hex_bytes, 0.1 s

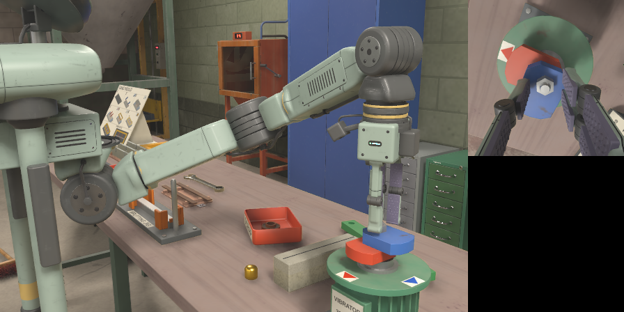R 217 262 693, 0 100 0, 55 0 83, 36. Base. Camera 469, -1 23 97, 100 2 0

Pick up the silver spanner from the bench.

8188137A28028007E2B26800800800
